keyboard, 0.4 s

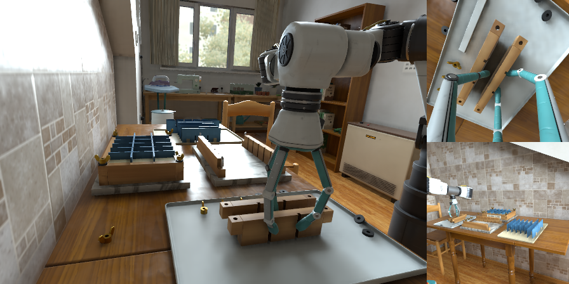R 139 247 392, 0 100 1, 26 1 -96, 44, tips 0 -28 199, 24 14 200, -25 14 200. Base. Camera 288, 1 26 97, 100 -5 0

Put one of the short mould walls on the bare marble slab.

> x32 thumb 0 19 0 index -11 -8 -1 middle 11 -8 -1
